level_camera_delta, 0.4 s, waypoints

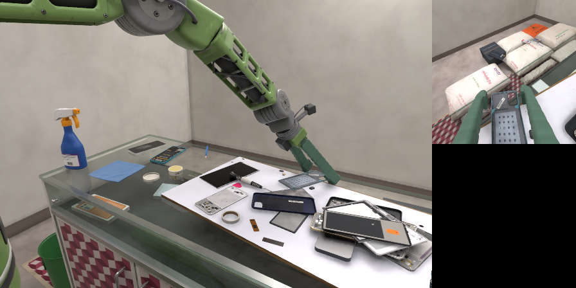R 328 396 785, 58 75 31, 47 0 -88, 88. Camera 421, -1 35 94, 100 2 0

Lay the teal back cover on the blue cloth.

R500501499499501501472
